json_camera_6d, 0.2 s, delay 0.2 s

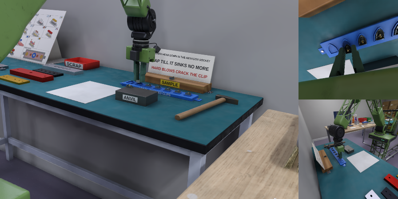R -40 -70 1267, -5 96 29, 79 22 -58, 19. Camera 338, 5 -95 -30
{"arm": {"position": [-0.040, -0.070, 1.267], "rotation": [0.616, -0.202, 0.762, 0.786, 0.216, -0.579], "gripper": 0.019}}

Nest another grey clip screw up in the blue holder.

{"arm": {"position": [-0.039, -0.066, 1.274], "rotation": [0.566, -0.218, 0.796, 0.823, 0.204, -0.530], "gripper": 0.017}}
